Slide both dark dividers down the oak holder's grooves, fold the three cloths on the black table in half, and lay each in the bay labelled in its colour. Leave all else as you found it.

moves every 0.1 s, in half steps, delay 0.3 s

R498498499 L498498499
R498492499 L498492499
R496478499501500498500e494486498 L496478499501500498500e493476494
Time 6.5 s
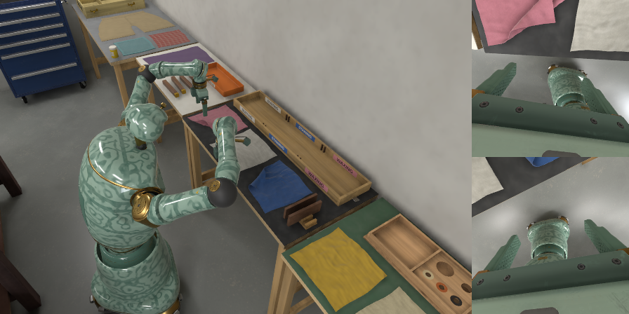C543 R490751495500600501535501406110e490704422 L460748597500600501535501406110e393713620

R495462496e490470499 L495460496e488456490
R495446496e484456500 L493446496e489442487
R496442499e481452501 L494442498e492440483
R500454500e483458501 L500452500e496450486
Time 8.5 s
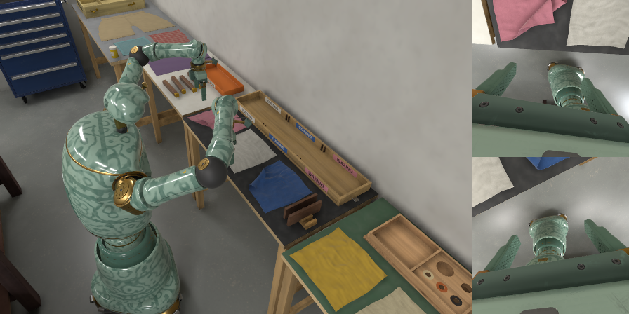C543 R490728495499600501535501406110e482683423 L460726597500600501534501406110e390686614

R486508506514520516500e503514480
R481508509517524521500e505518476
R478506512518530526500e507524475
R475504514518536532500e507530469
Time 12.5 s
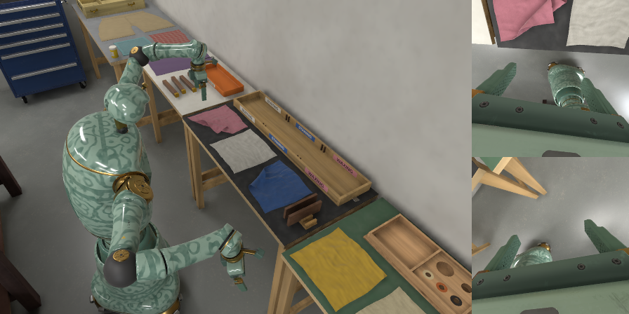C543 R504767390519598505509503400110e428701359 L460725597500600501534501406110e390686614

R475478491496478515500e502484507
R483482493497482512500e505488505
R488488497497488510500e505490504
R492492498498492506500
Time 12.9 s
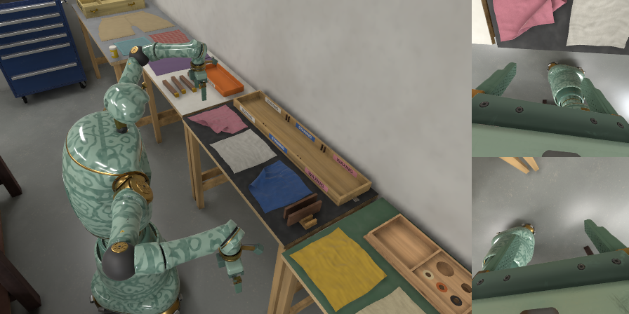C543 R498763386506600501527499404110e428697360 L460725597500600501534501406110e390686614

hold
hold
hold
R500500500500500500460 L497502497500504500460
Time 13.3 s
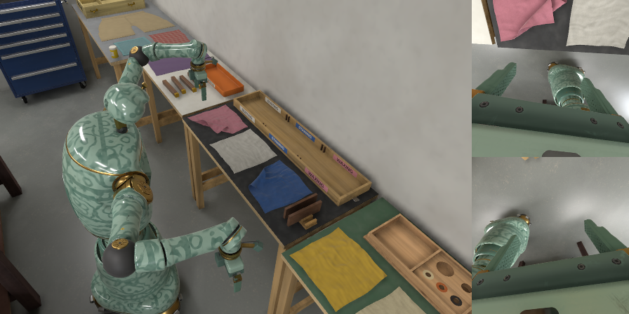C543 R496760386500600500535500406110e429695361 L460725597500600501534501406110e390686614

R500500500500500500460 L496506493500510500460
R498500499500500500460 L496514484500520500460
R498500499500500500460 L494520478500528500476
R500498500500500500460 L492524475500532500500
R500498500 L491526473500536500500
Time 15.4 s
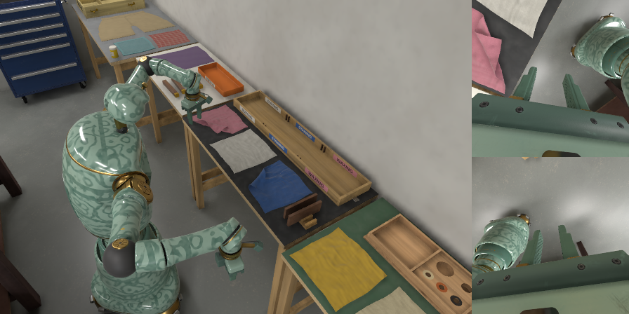C543 R496760386500600500535500406028e429695361 L453749573500600501432501427046e396701618

L491526473498534499500
L492522477500530500500
L495516482500524500500
L497510489500514500500
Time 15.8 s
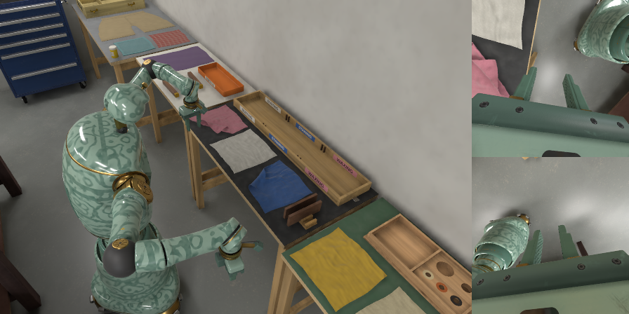C543 R496760386500600500535500406028e429695361 L452756566500600500415500448046e400705618

L497504495500506500500
hold
hold
hold
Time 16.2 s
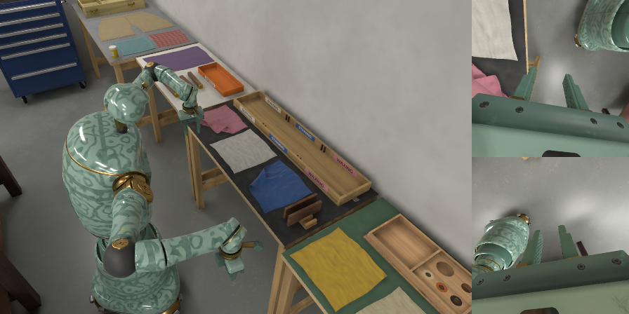C543 R496760386500600500535500406028e429695361 L451760563500600500407500464046e402708618

hold
B502501501
L500500500 B505502502
B508504502
B510505503
B512506504
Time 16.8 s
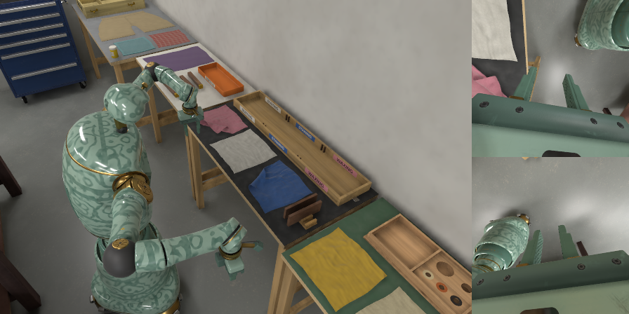C543 R497760386500600500535500406028e430695362 L451759563500600500407500464046e403708618

B515507505
B517508505
B519509505
B521510506
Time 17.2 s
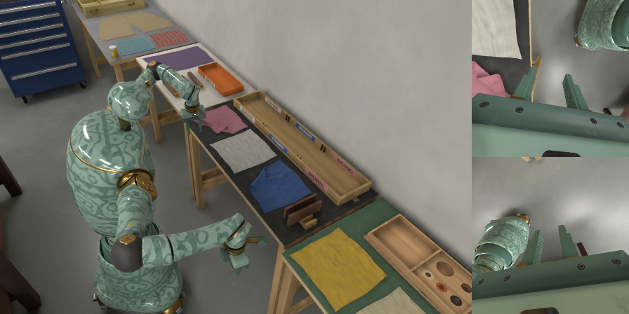C543 R501760391500600500536500407028e435695366 L453760567500600500407500463046e405708623

B523511507
B524512508
B525513508
B527513509
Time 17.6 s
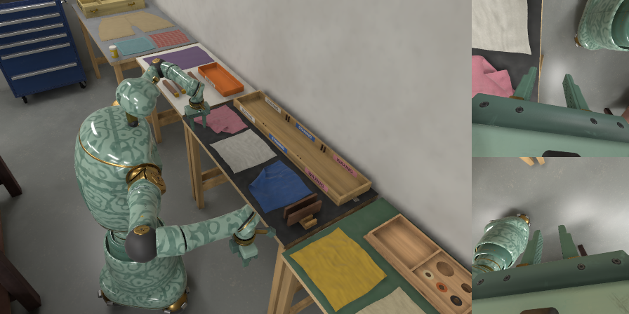C543 R509760400500600500537500407028e444695374 L458759575500600500408500462046e409708630

B528514509
B529514509
B530514509
B530514509
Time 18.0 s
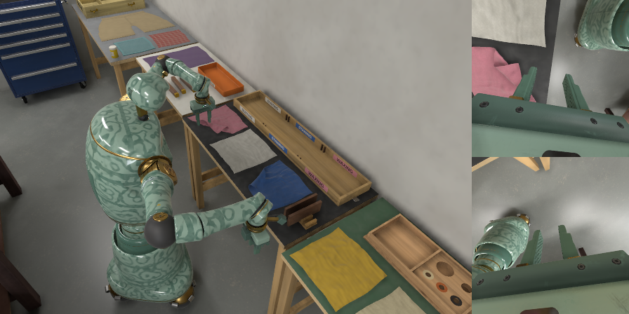C543 R519760412500600500540500408028e455695385 L464759586500600500409500459046e414708640

B530515509
B530515510
B530515510
B530515509
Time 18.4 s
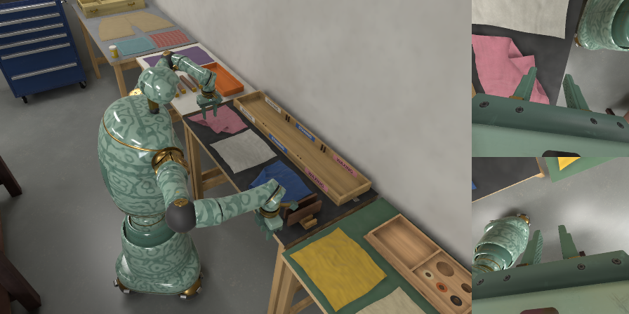C543 R531761426500600500542500409028e467695398 L471760599500600500410500457046e419708652

B529514509
B528513509
B527513509
B525513508
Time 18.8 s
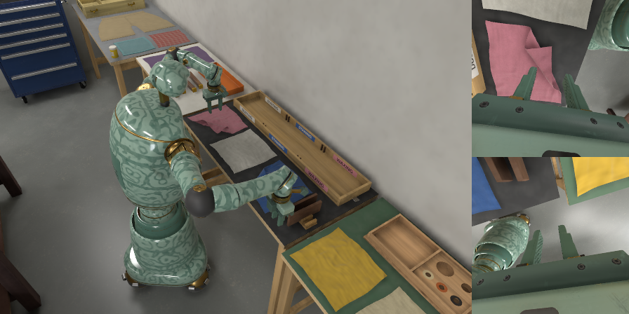C543 R542760441500600500544500410028e479695411 L478760612500600500411500455046e424708663

B524512507
B522511507
B521510506
B518509506
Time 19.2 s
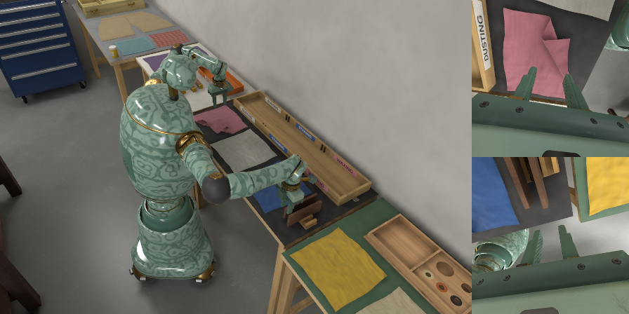C543 R551761455500600500547500412028e488695422 L483760624500600500412500452046e428708673

B516507505
B514506505
B512506503
B510505503
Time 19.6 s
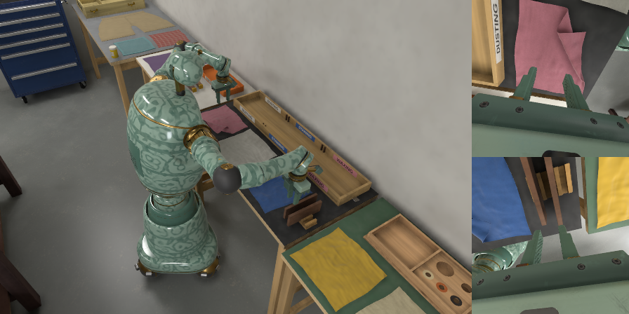C543 R558761465500600500548500412028e496695431 L486760633500600500413500451046e431708681

B507503502
B504502502
hold
hold
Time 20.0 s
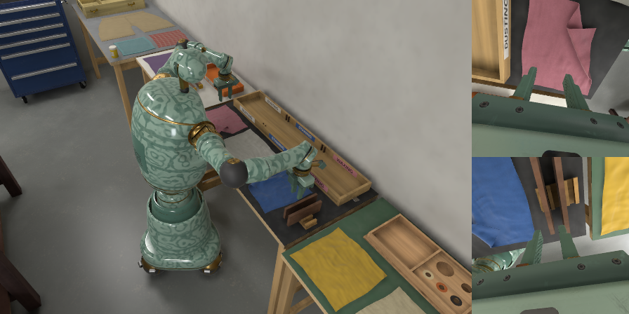C543 R562760471500600500549500413028e499695435 L488760638500600500414500450046e432708685

hold
hold
R504510501
R507522504
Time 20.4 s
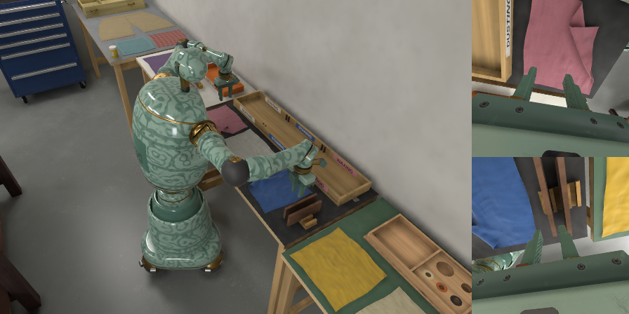C543 R562760471500600500549500413028e500695436 L489760638500600500414500450046e432708685

R512542508
R518558509
R517564507
R513560506
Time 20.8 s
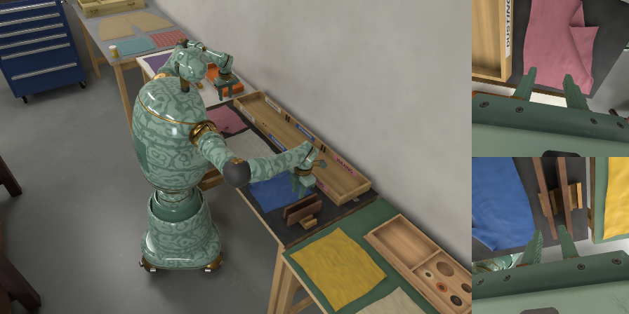C543 R563764472500600500549500413028e501696436 L489760638500600500414500450046e432708685

R505550504
R501544502
R500530500501500498500
R498520499
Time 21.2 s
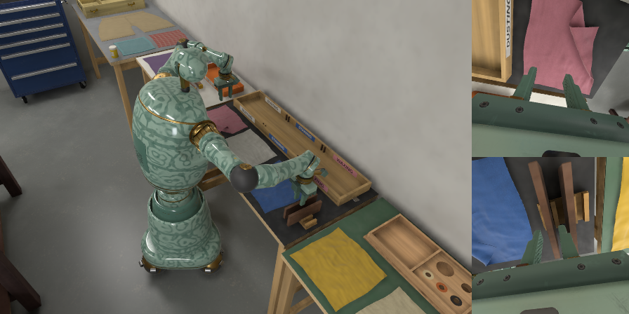C543 R567777473499600500549500413028e507703436 L489760638500600500414500450046e432708685

R498508499
hold
hold
hold
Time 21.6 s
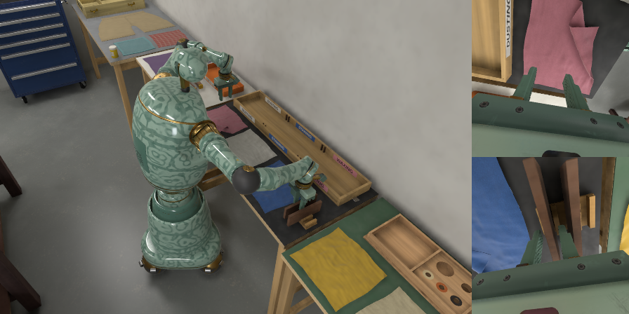C543 R567783473500600500549500413028e508705436 L489760638500600500414500450046e432708685

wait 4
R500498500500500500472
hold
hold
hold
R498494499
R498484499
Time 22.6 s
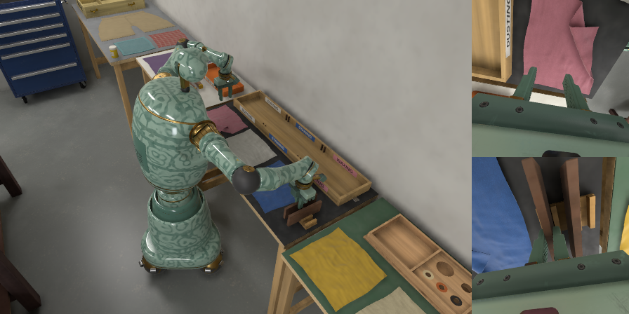C543 R567783473500600500549500413011e508705436 L489760638500600500414500450046e432708685

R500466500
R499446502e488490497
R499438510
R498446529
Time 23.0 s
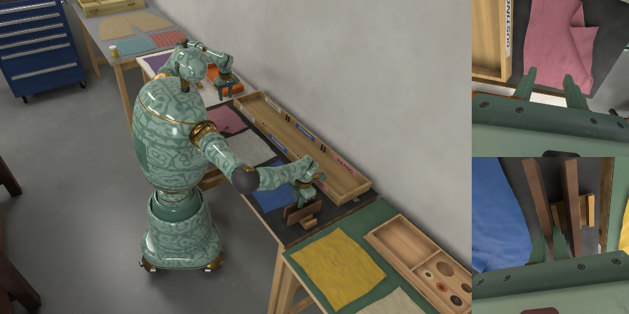C543 R567780473500600500549500413012e508704436 L489760638500600500414500450046e432708685

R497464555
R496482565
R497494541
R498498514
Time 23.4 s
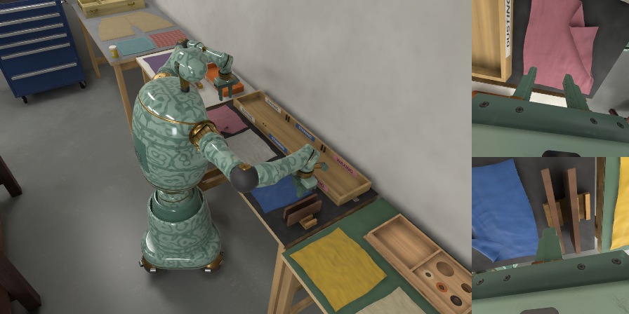C543 R566769480500600500549500413000e508704437 L489760638500600500414500450046e432708685

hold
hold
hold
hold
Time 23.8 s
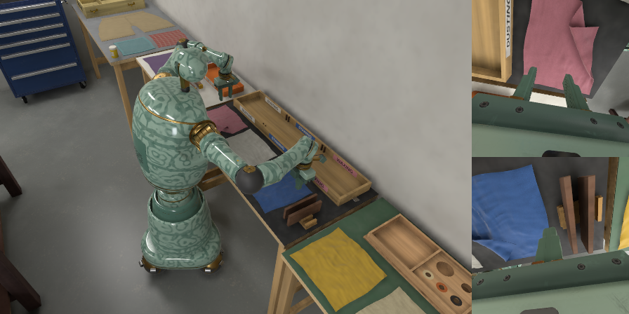C543 R566768485500600500549500413000e511706438 L489760638500600500414500450046e432708685

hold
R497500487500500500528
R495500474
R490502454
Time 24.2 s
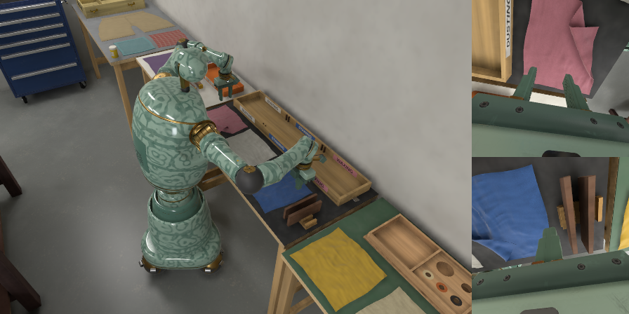C543 R566768485500600500549500413000e511706438 L489760638500600500414500450046e432708685

R487504442
R489502449
R493502465
R497500481
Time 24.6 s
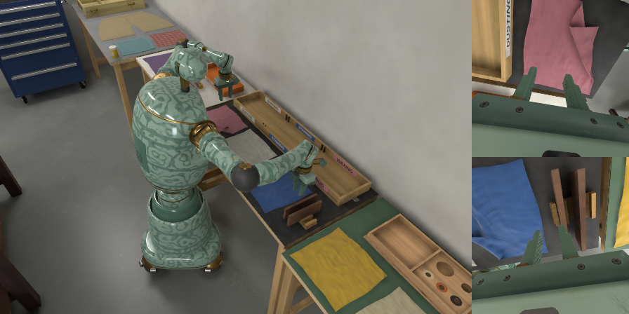C543 R564769477500600500549500413028e505701436 L489760638500600500414500450046e432708685

hold
R498500499500502500500
R498500499
hold
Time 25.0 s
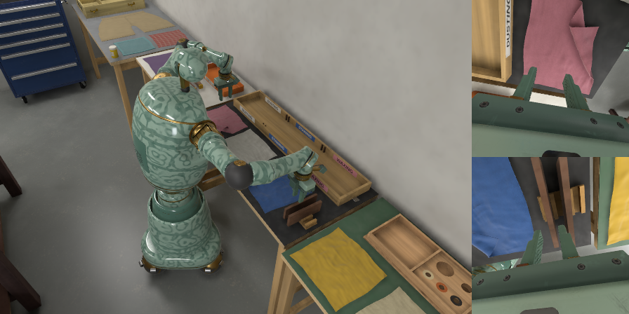C543 R564769472500600500549500413028e502699436 L489760638500600500414500450046e432708685

R500500500
R503508503
R509518505
R512532508
R510544507
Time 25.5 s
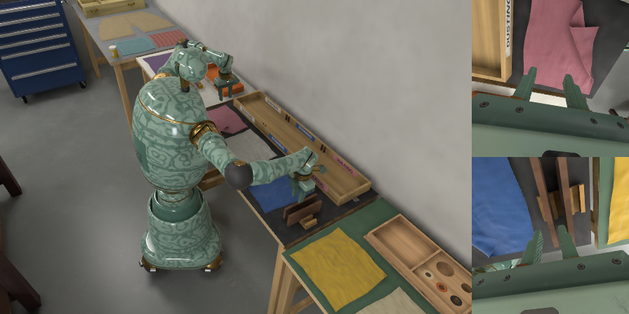C543 R564769472500600500549500413028e502698436 L489760638500600500414500450046e432708685

R507546504
R502542501
R500532500
R500520500
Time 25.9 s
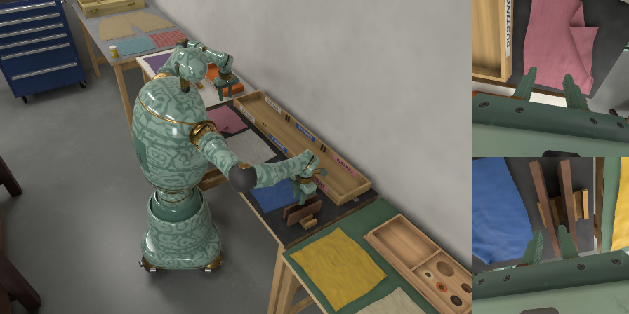C543 R566777473500600500549500413028e507703436 L489760638500600500414500450046e432708685

hold
R498502499
hold
hold
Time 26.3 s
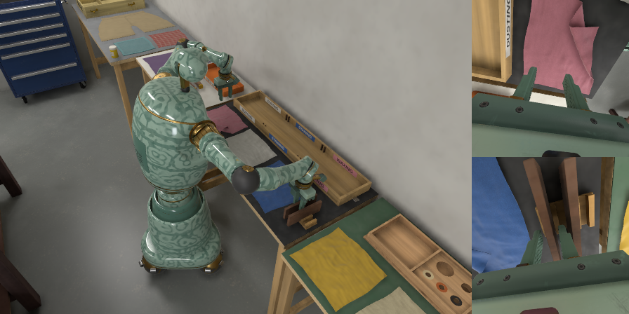C543 R566783473500600500548500413028e508705436 L489760638500600500414500450046e432708685

R500498500500498500472
hold
R500500500500500500500
hold
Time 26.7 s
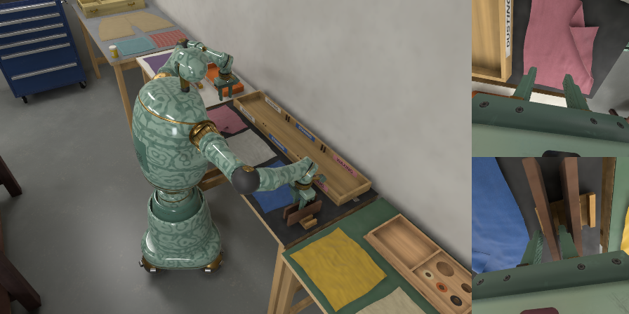C543 R566783473500600500549500413028e508705436 L489760638500600500414500450046e432708685

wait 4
R500490500
R500478500
R498458499
R498444501e487488496
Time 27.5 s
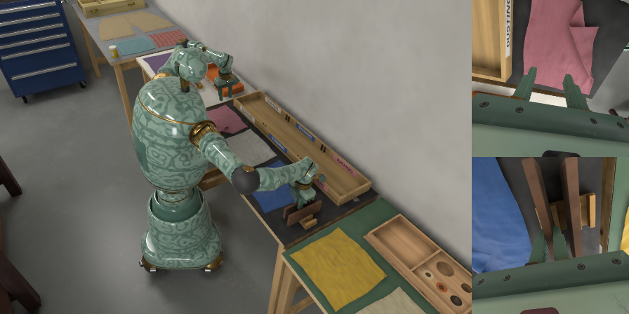C543 R566783473500600500549500413011e508705436 L489760638500600500414500450046e432708685

R498440514
R499450533
R497468562
R497484586
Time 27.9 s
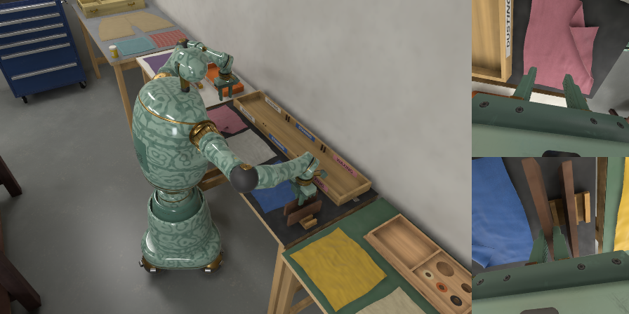C543 R566774473500600500549500413011e506703436 L489760638500600500414500450046e432708685

R494494604
R492500610e577642536
R494502610e581662558
R498500612
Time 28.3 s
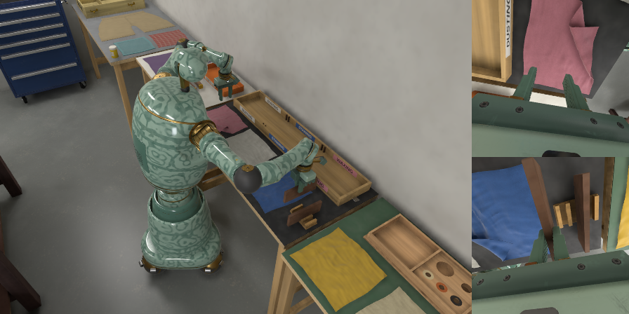C543 R566768488500600500549500413011e515711439 L489760638500600500414500450046e432708685

R497496613e576558584
R495496613e569516580
R494498612e561496577
R494498610e555496584
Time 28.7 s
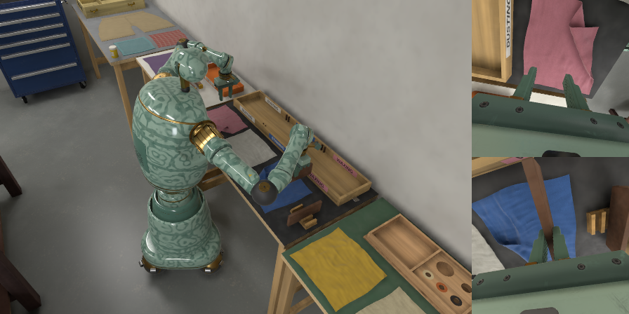C543 R564768511499600500549500413011e531736453 L489760638500600500414500450046e432708685

R494498610502500499500e551494587
R494500610
R494500610
R494500610
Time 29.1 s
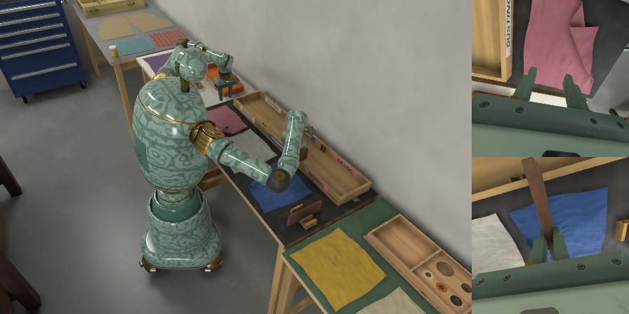C543 R563768535500600499549500413011e544735471 L489760638500600500414500450046e432708685

R494500610
R494500610e514506606
R494500610e507508608
R494502612e498504610
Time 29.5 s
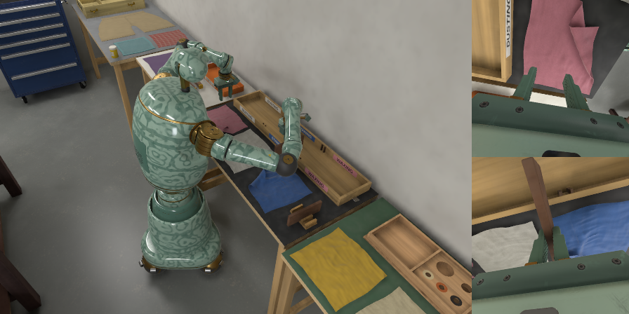C543 R562768555500600499550499413011e550734487 L489760638500600500414500450046e432708685

R496502611e491502607
R496500611502500499500e483500612
R496502605e477502606
R495502598e471500598
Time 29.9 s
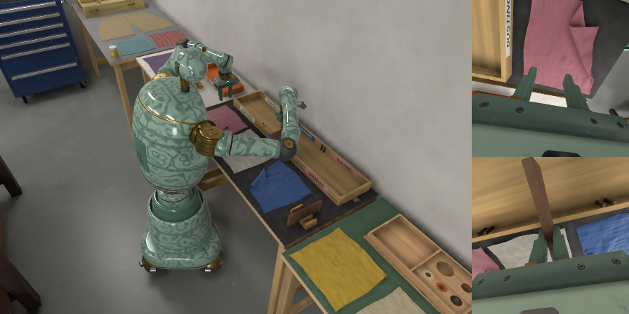C543 R560768582500600499550500413011e551734516 L489760638500600500414500450046e432708685

R496502574
R497500547
R500500521
hold
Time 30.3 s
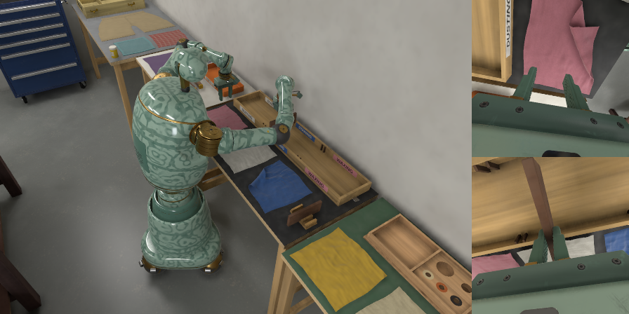C543 R559768601500600499550499413011e547734533 L489760638500600500414500450046e432708685

hold
R501500498
R499500502
R497500512501500498500
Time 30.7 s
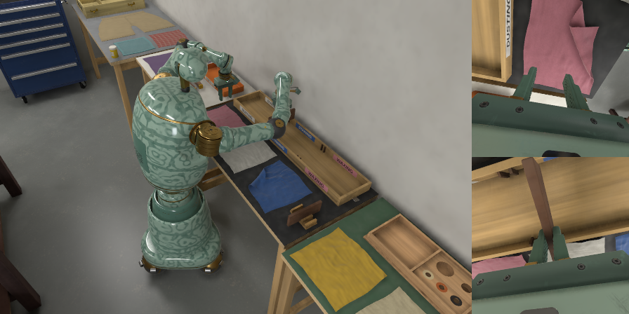C543 R559768608500600500550500413011e544733539 L489760638500600500414500450046e432708685

R491498525504498495500
R484496541506498493500
R482498551507500491500
R482502551507500491500
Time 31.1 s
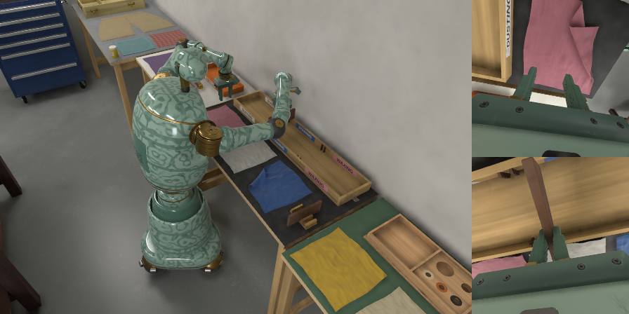C543 R558768609501600500550500413011e543733541 L489760638500600500414500450046e432708685

R484506541507500491500
R491514525
R496522507
R494520498
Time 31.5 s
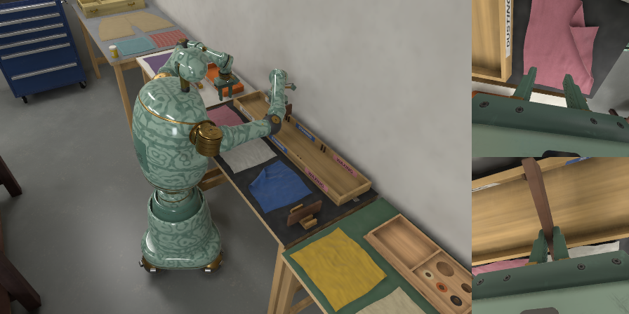C543 R555768619506600505550501414011e538734549 L489760638500600500414500450046e432708685

R493514496
R495510496499500502500
R497510497496500505500
R500512500496500507500
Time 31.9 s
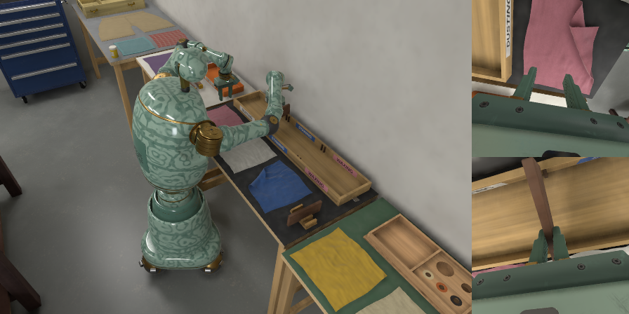C543 R554772621508600506550501414011e538736549 L489760638500600500414500450046e432708685

R502516501495500509500
R502518501496500507500
R502520501496500505500
R502522501497500503500
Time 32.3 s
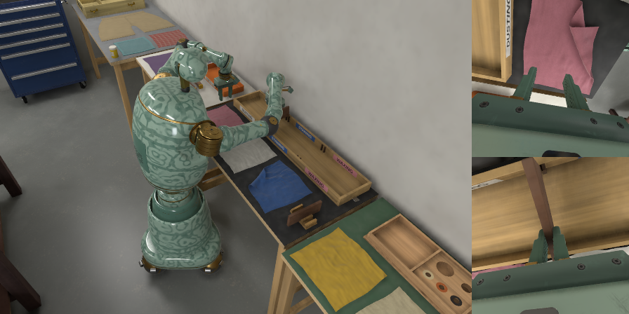C543 R553775621504600503550501414011e536737550 L489760638500600500414500450046e432708685

R502524501
R502522501
R502518501
hold
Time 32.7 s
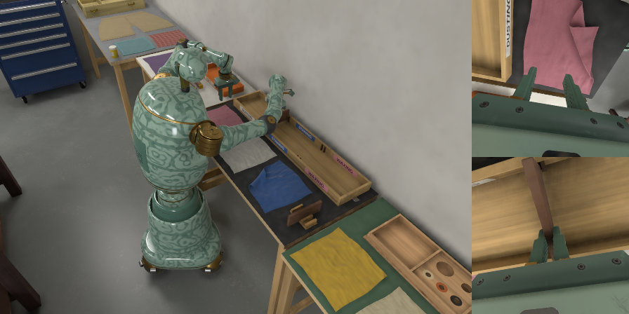C543 R554780621499600501550501414011e535738552 L489760638500600500414500450046e432708685

R502510501
hold
hold
R502510501501500498531
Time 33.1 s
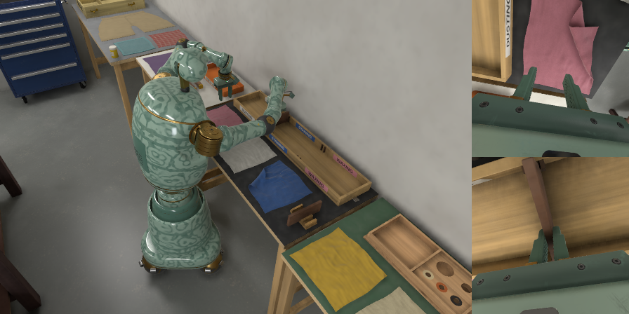C543 R554782621499600500550501414011e534738553 L488760638500600500414500450046e432708685

hold
hold
hold
R499490498
R498482499
